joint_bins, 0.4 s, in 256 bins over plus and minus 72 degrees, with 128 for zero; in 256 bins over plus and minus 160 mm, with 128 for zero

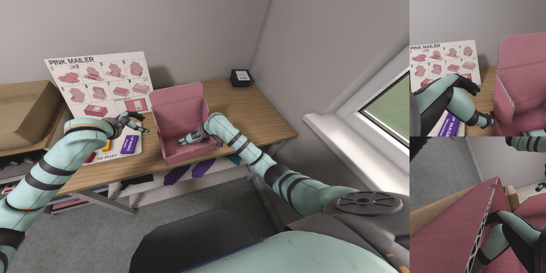R joints 31 22 -23 94 77 -82 -43, 500 -81 808, 37 3 -93, -2 100 2, 81, tips 6 -15 100, 15 95 101, 3 94 103. L joints 40 42 -31 119 54 -80 107, 520 92 971, 17 -62 -77, -98 -22 -4, 55, tips 13 -6 105, 17 -73 105, 4 -73 106. Torso joints 251. Base. Camera 124 -22 1369, 56 -19 -80, -28 -96 3

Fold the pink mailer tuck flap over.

128 128 128 128 128 128 128 255 128 128 128 128 128 128 128 128 128 150 130 120 127 150 93 135 178 128 128 128 128 128 128 128 128 128 128 128 128 128
